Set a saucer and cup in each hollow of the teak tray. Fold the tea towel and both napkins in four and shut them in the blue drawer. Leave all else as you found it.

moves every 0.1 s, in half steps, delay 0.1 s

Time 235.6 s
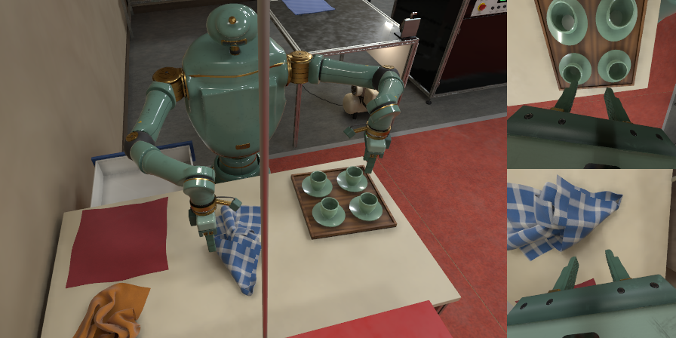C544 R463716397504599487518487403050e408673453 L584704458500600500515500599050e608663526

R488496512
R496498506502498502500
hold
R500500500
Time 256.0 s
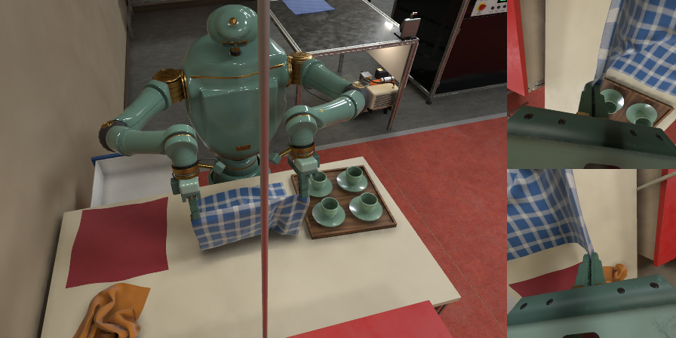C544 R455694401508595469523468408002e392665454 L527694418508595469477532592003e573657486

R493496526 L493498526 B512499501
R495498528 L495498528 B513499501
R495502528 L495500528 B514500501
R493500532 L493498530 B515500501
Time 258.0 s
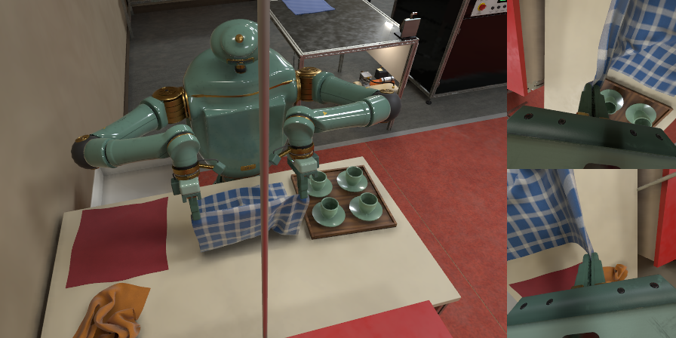C544 R455694401508595470523469408002e382660432 L527694418508595470477531592003e589650466

R499498510 L497498510 B504500501
hold
hold
hold
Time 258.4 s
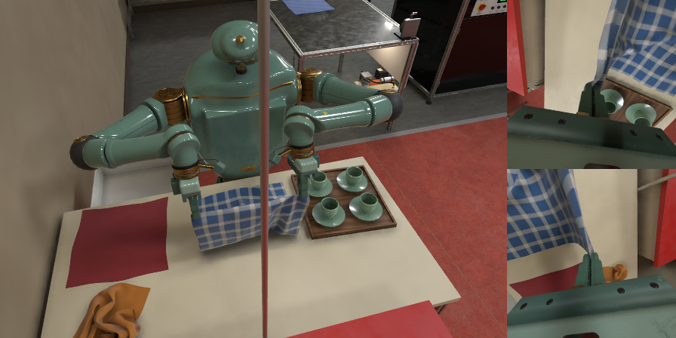C544 R456694401508595470523469408002e382660431 L527694418508595470477531592003e590649465

hold
hold
hold
hold
hold
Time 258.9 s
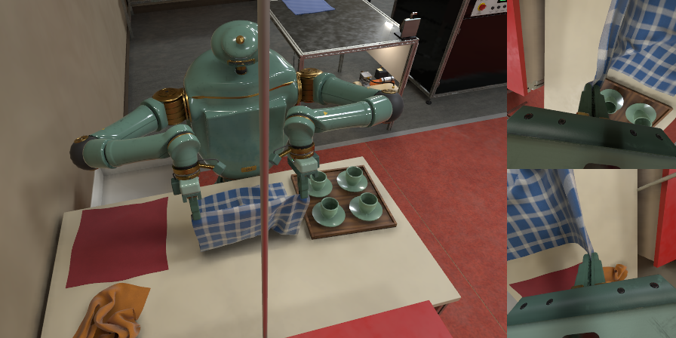C544 R456694401508595470523469408002e382660431 L527694418508595470477531592003e590649465

R500506494 L502506494
R503514486 L503514486
R505522478502500500500 L505524478502500500500
R506526472 L508528472502500500500
R506530470502500500500 L508530470502500500500
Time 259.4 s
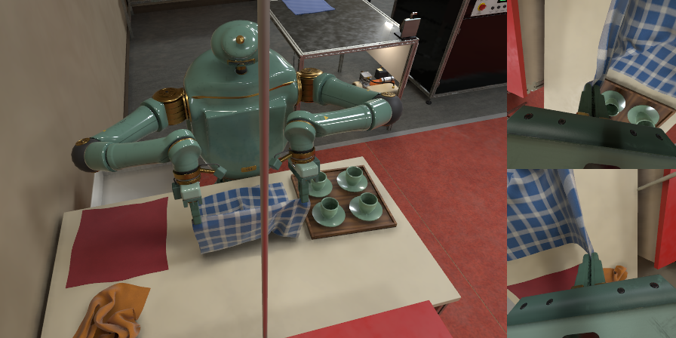C544 R456696399508595470523469408002e383662430 L528696416508595471477530592003e589652464

R506530470502500502500 L508528470502500500500
R506530470502502502500 L508530470
R506530470502502500500 L508530470502500502500
R506530470502500500500 L506530470
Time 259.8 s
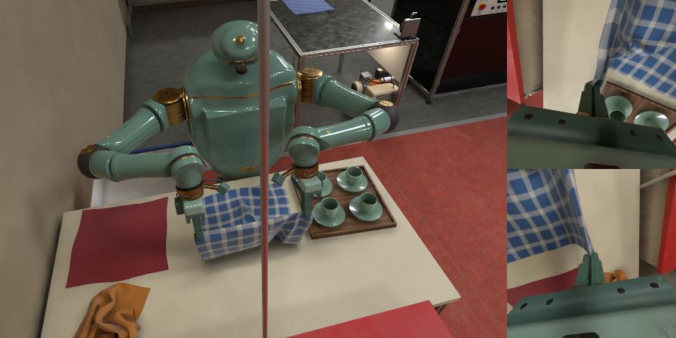C544 R458704391507596473523472407002e386666428 L530703409508596473477528593003e588658461

R506528470 L506530470
R506528470500500500500 L508530470502500500500
R506528470502500500500 L508528470
R506530470 L508530472502500500500
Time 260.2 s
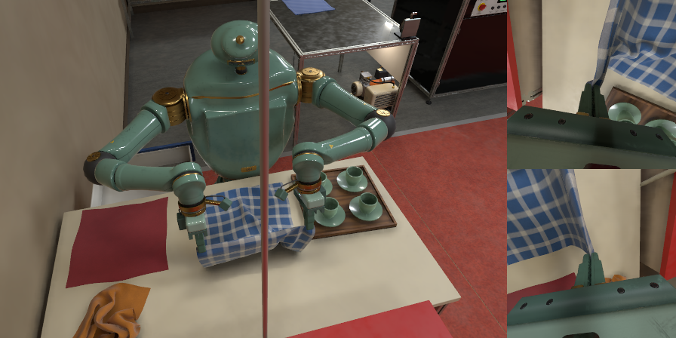C544 R459709385507596474523473407002e389671426 L531709403507596474477527593003e586664460

R506530470502500500500 L508530472
R506528470 L508530470502500500500
R506528470500502502500 L506528470
R506530470502502502500 L508528470
